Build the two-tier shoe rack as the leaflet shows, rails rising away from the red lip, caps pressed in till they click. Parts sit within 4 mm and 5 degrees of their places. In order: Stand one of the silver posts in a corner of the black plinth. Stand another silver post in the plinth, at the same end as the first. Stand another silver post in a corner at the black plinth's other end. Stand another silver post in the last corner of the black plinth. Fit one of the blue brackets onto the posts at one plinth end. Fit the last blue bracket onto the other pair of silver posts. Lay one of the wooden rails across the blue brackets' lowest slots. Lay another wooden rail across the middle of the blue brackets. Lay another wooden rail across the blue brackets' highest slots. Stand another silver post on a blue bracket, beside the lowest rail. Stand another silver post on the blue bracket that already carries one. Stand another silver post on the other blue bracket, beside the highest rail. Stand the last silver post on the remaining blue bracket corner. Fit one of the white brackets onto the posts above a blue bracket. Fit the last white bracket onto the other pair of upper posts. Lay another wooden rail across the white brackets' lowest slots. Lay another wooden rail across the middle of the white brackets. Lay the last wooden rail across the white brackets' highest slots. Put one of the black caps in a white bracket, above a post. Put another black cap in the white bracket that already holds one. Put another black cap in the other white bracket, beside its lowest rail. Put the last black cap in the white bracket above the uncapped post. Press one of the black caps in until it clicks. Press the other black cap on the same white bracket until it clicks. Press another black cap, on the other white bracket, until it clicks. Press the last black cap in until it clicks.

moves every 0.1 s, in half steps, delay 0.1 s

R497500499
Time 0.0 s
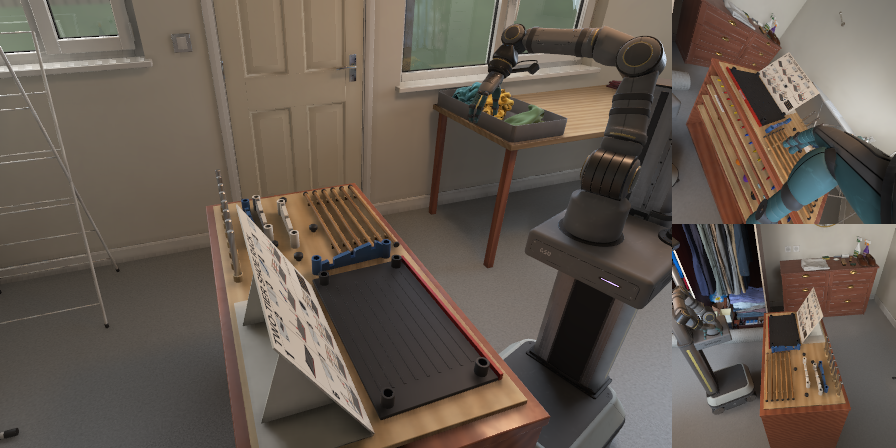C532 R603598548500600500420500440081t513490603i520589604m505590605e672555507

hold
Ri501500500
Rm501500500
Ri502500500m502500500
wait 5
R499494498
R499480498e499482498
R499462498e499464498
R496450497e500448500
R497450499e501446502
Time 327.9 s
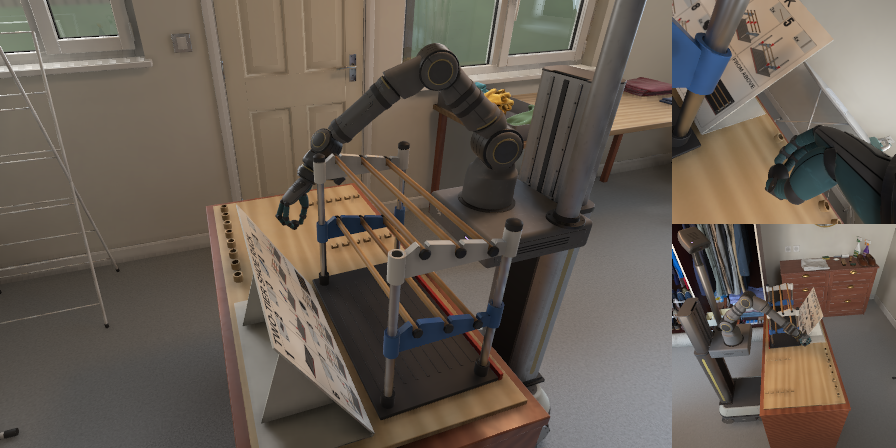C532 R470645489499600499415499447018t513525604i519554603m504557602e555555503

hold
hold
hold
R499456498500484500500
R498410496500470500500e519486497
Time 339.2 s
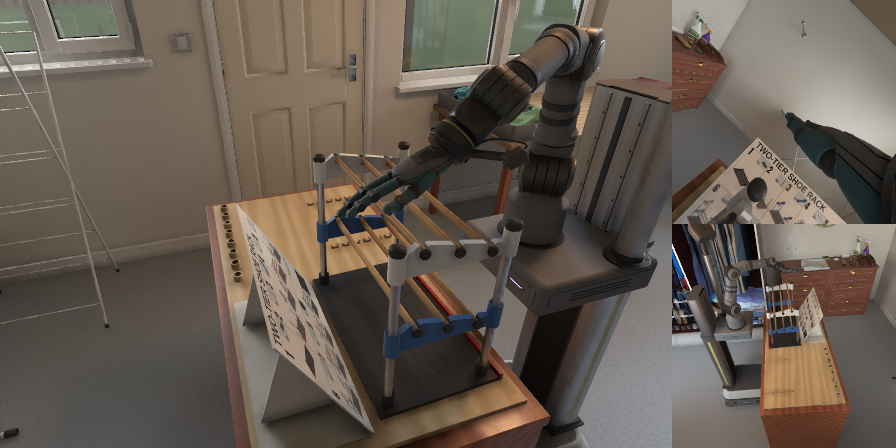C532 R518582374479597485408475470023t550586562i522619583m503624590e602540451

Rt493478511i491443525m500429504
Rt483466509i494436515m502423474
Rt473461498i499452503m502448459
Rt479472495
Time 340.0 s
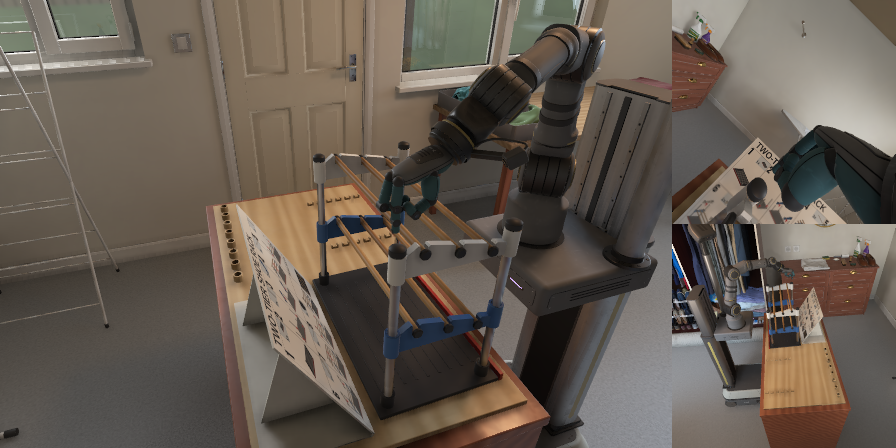C532 R518582374479597485408475470000t519539569i514544606m505537563e602540451

R496524506t499498499
R497532504
R497532504
R499528503
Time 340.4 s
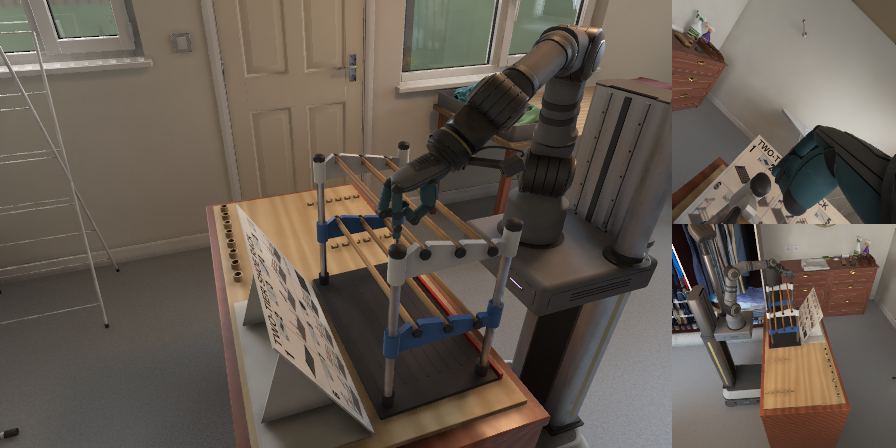C532 R517585375479597485408475470000t518537567i514541605m505536563e602540451

R499526503
R499524503
R498522501
R498526501
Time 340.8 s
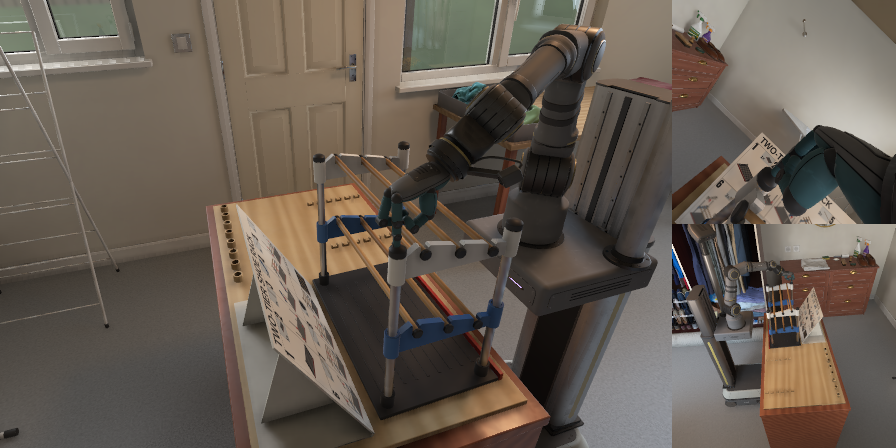C532 R518588375478596484408475470000t518537567i514541605m505536563e602540451

R496528500
R496528502i500499500
R496528500
Ri500498499
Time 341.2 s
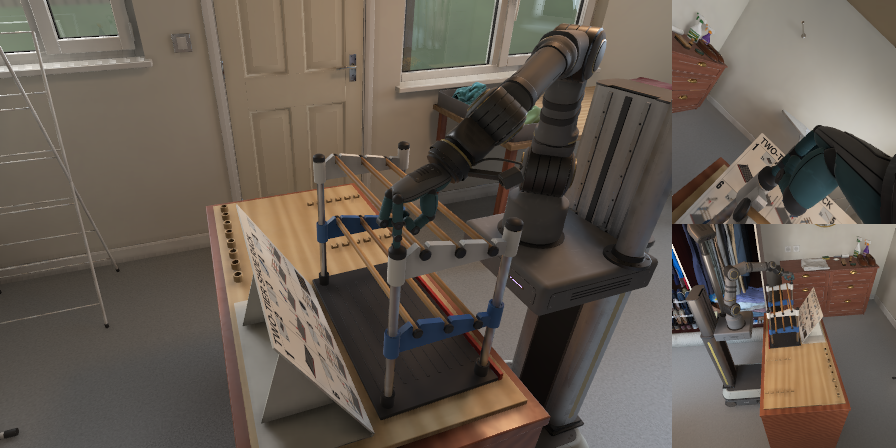C532 R518588375478596484408474470000t518537567i514542605m505536563e602540451

Ri501496499
hold
hold
R496524500i500496499
R496518502
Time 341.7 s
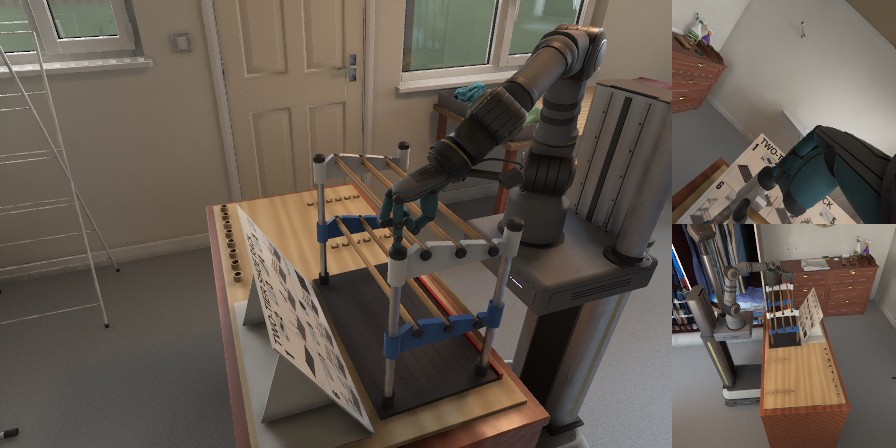C532 R518588375477596483408473470000t518537567i515541605m505536563e602540451

R496514502
R496506502
R496492500
R501476502
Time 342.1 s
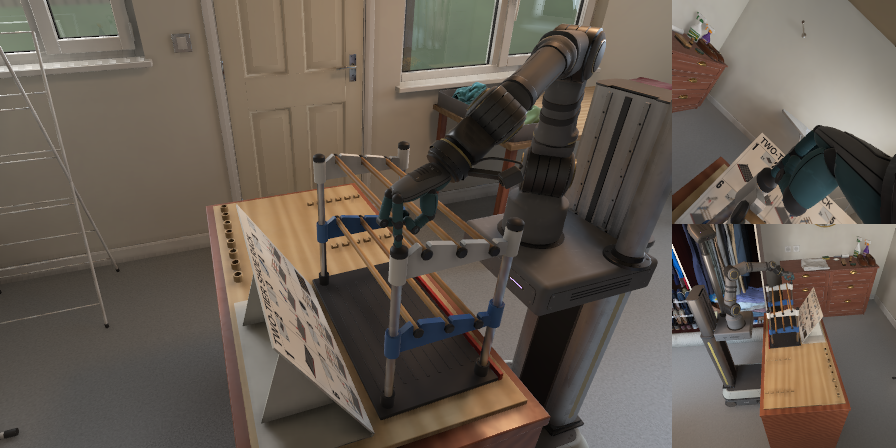C532 R518588375478596484408474470000t518537567i515539604m505536563e602540451

R530456512
R566440525i500501500
R604444538i500502501
R621456547
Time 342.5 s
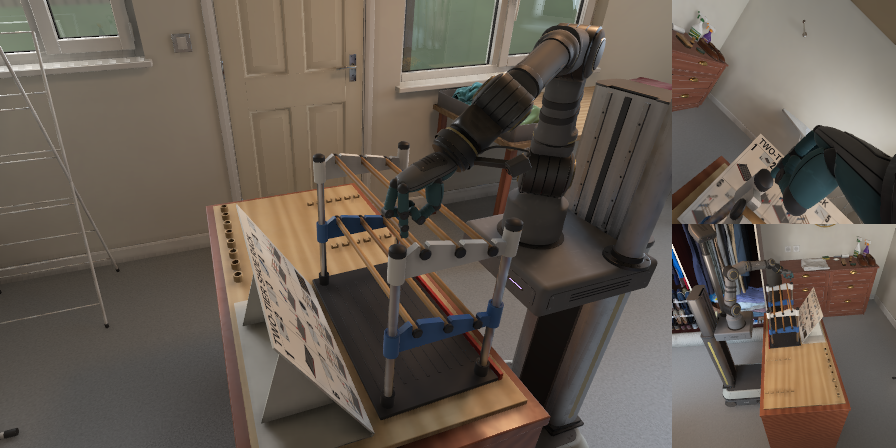C532 R521583376479597485408475470000t518537567i515538604m505536563e604539454

R631472549
R637482551
R637494551e533510599
R634502550e528514593
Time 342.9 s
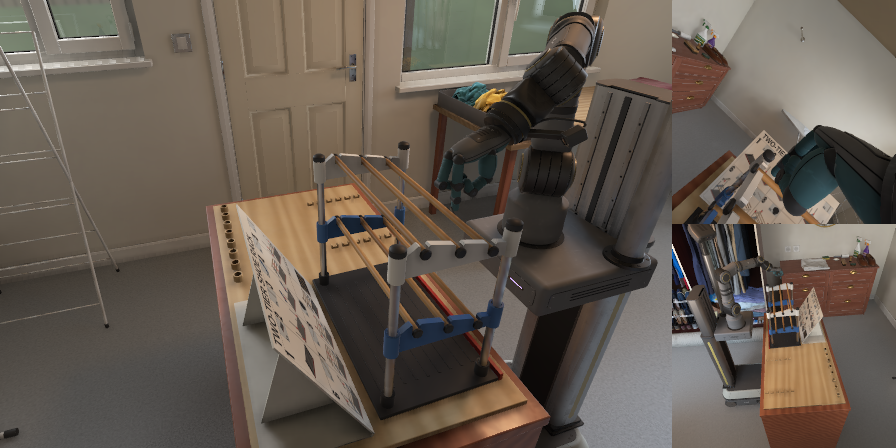C532 R541578383479596485408475470000t518537567i515540605m505536563e611538470

R612512543e519516575
R588520534
R558524523
R533524513
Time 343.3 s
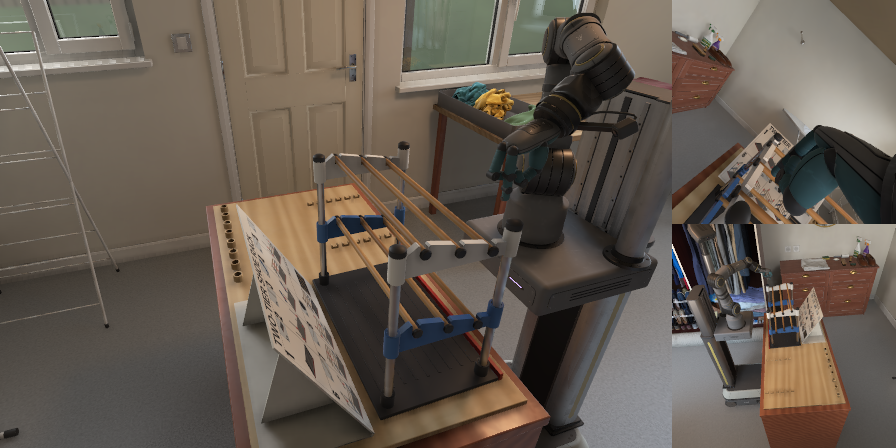C532 R560578390478596485408474470000t518537567i515540605m505536563e615540483

hold
hold
hold
hold
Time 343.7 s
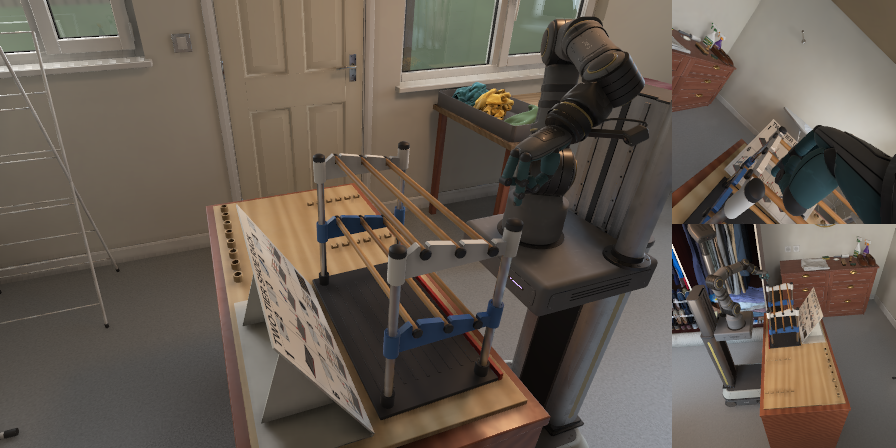C532 R565581391479597485408475470000t518537567i515540605m505536563e616541485

hold
hold
hold
hold
R497500499
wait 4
R498514501
R498528501500498500500
R500536500
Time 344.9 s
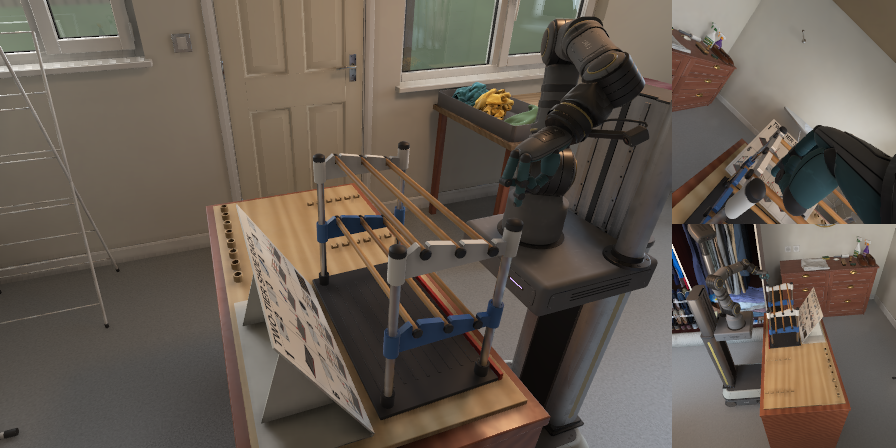C532 R565582391479597485408475470000t518537567i515540605m505536563e616541485

R498534501
R498528501
R498526501
R498524501
